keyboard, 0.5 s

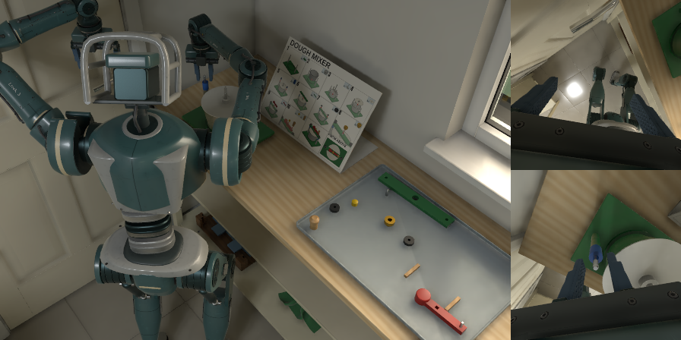R -188 1225 1615, 0 100 -1, 100 0 -8, 34. L -479 1026 1414, 0 100 0, 100 0 -9, 110. Base. Camera 2203, -1 73 69, 100 1 0

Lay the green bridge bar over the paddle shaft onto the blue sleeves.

R> d45 r47 s50 q4
